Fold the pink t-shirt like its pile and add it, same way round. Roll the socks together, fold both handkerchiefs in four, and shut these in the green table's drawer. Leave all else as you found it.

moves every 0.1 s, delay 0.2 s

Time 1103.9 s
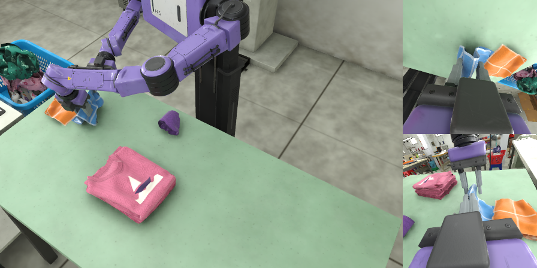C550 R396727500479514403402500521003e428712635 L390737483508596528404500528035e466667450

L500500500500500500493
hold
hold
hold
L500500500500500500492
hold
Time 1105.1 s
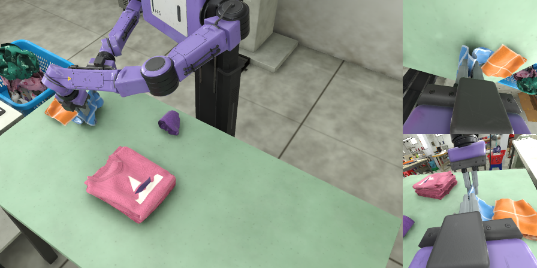C550 R396727500479514403402500521003e428712635 L390737483508596528404500528013e466667450

L500499500500500500495
hold
hold
hold
L500500500500500500495
hold
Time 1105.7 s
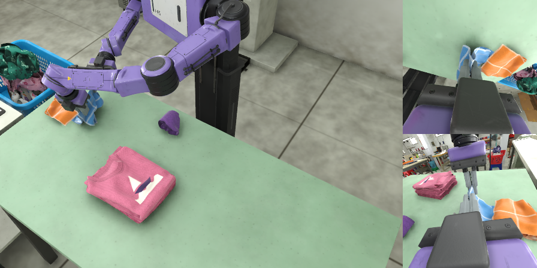C550 R396727500479514403402500521003e428712635 L390737483508596528404500528007e466667450

hold
hold
hold
hold
hold
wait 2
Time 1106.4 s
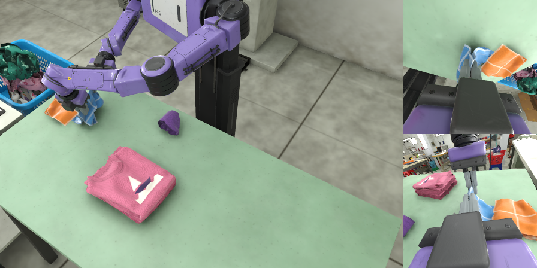C550 R396727500479514403402500521003e428712635 L390737483508596528404500528006e466667450

hold
L500500500500500500510
L500500500500500500506
hold
L500500500500500500497
hold
L501500500500500500503
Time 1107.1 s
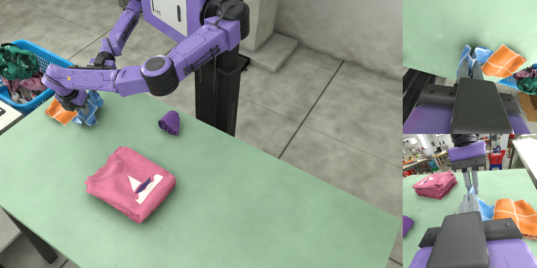C550 R396727500479514403402500521003e428712635 L390737483508596528404500528009e466667450

L501500500500500500515e502504499
hold
L500500500
hold
hold
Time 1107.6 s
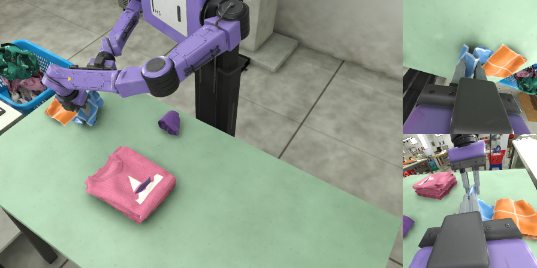C550 R396727500479514403402500521003e428713635 L390737483508596528404500528024e467668450

hold
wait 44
L500500500500500500512
hold
hold
hold
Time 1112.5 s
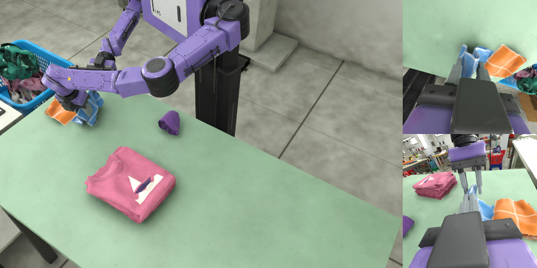C550 R396727500479514403402500521003e428713635 L390737483508596528404500528036e466668450

L500500499500499500504
L500500498
L499501495
L498502492
L497503489
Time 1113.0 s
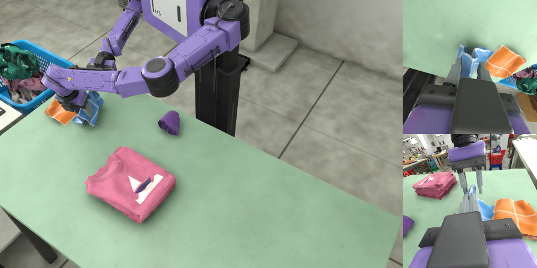C550 R396727500479514403402500521003e428713635 L390737483508596528404500527040e466668450

L497503488
L497502491
L499501495
hold
hold
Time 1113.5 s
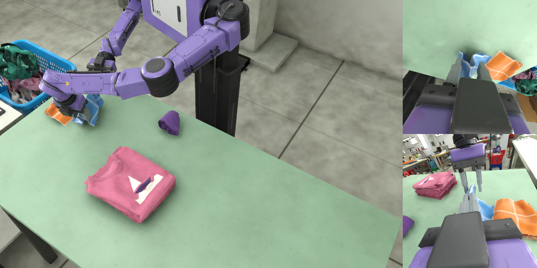C550 R396727500479514403402500521003e428713635 L389738478508596528404500527040e466669451

L500500500500500500495
hold
hold
hold
L500500500500500500493
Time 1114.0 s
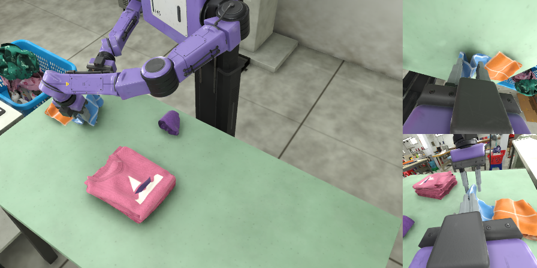C550 R396727500479514403402500521003e428713635 L389738478508596528404500527035e466669451

hold
hold
hold
L500499500500500500492
hold
hold
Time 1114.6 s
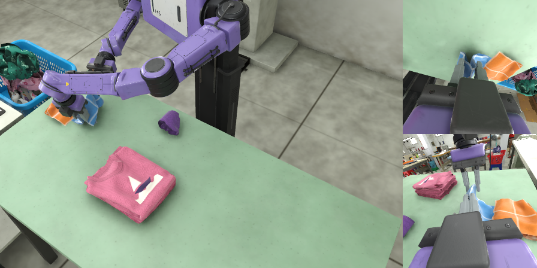C550 R396727500479514403402500521003e428713635 L389738478508596528404500527020e466669451

L500500500
L500500500500500500494
hold
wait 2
L500500500500500500494
hold
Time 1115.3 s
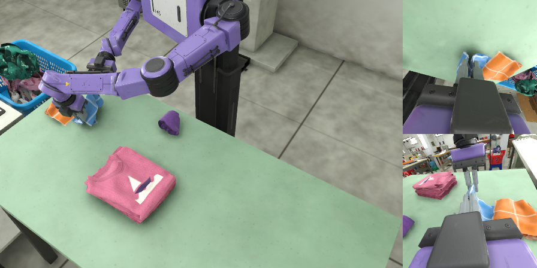C550 R396727500479514403402500521003e428713635 L389738478508596528404500527014e466669451

hold
hold
L500500500500500500495
hold
hold
hold
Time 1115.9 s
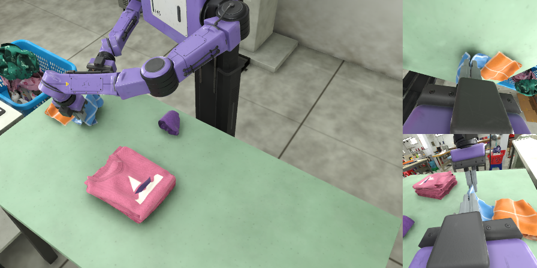C550 R396727500479514403402500521003e428713635 L389738478508596528404500527006e466669451

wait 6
L500500500500500500510
L500500500500500500505
hold
hold
hold
hold
L500500500500500500512
hold
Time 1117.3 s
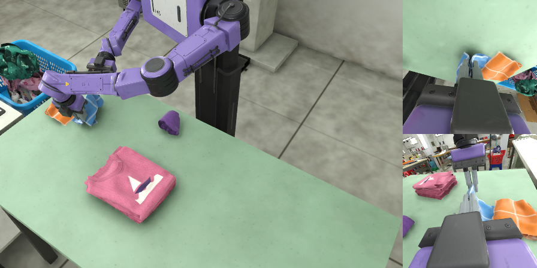C550 R396727500479514403402500521003e428713635 L389738478508596528404500527011e466669451

hold
hold
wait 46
L501499500500500500511
hold
hold
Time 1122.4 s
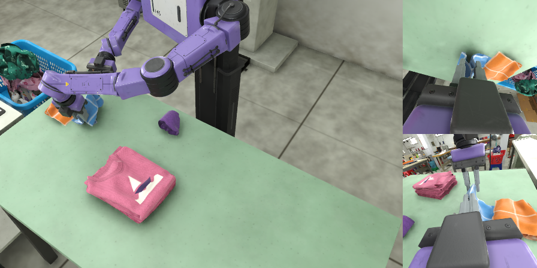C550 R396727500479514403402500521003e428713635 L389738478508596528404500527025e466669451

L500500500
L500500501500500500506
L500499502
L502495506
L503489511
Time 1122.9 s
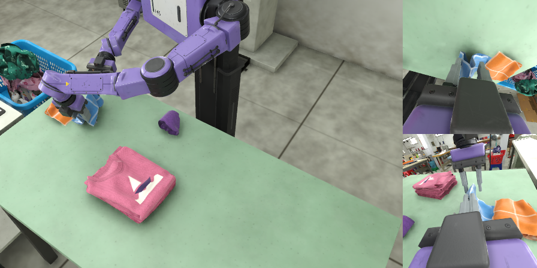C550 R396727500479514403402500521003e428713635 L389738479508596528404500527040e466669451

L505486515
L506485518e503494496
L507488520e504496496
L506491520499500501500
L506494520497500501497
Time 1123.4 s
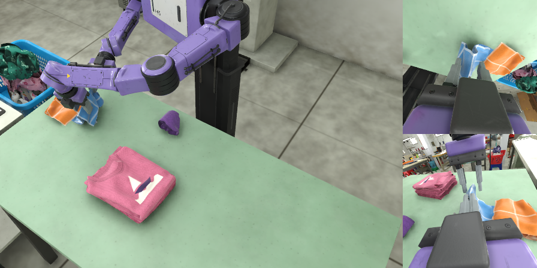C550 R396727500479514403402500521003e428712635 L391733485508596528404500527040e467666449

L506495520496500501500
L506496519495499501500
L505496517496499501500
L504497513496499501495
L503498508
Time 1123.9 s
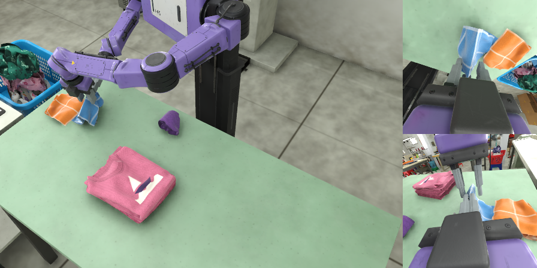C550 R396727500479513403402500521003e428712635 L393730494506597522404500526037e466662449

hold
L500500501
hold
L500500500500500500493
hold
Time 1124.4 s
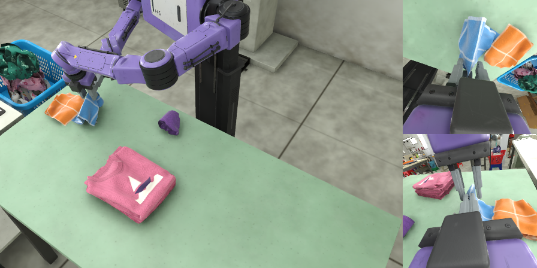C550 R396727500479514403402500521003e428712635 L394730496505598520403500526032e466661449

hold
hold
L500500500500500500494
hold
hold
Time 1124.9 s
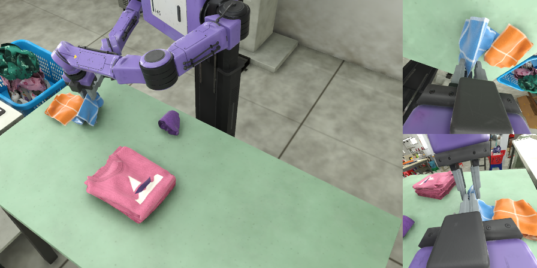C550 R396727500479514403402500521003e428712635 L394730496505598520403500526019e466661449

hold
L500500500500500500493
hold
hold
hold
L500500500500500500496
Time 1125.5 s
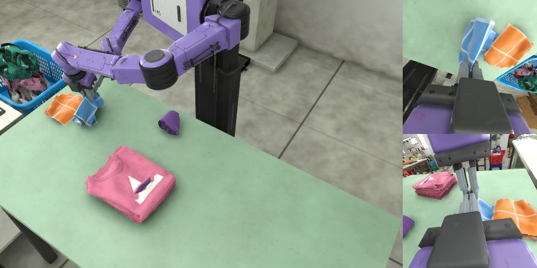C550 R396727500479514403402500521003e428712635 L394730496505598520403500526012e466661449

hold
hold
hold
L500500500500500500495
Le502504499
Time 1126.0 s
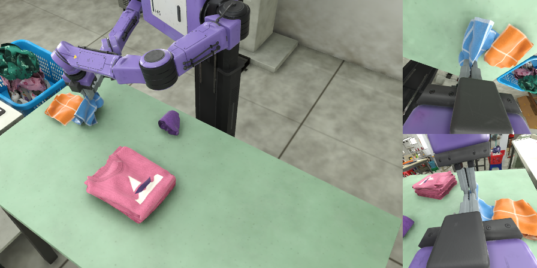C550 R396727500479514403402500521003e428713635 L394730496505598520403500526007e466661449

hold
hold
hold
hold
hold
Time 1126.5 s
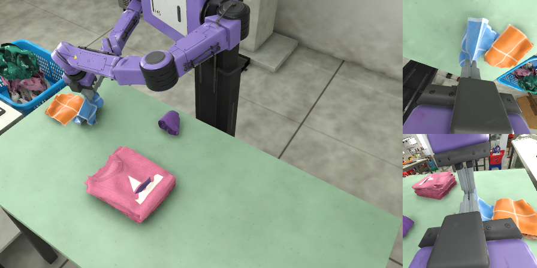C550 R396727500479514403402500521003e429713635 L394730496505598520403500526003e466662449

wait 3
R501500500500500500510
R501500500500500500509
hold
hold
R500500500500499500511
hold
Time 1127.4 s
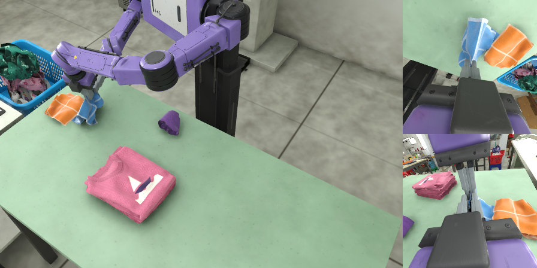C550 R396727500479514403402500521012e429713635 L394730496505598520403500526003e466662449

hold
hold
R500499500500500500512
hold
hold
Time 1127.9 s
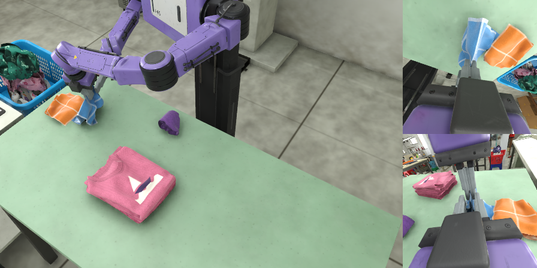C550 R396727500480514403402500521035e428713635 L394730496505598520403500526003e466662449

hold
R500500500500500500505
R500500501
R501500505
R502499510
R504499515
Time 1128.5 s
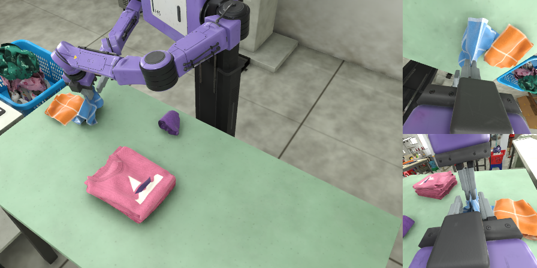C550 R396726501480514403402500521040e428712635 L394730496505598520403500526003e466662449

R505498519
R505499520
R504499519
R503499515
R502499509
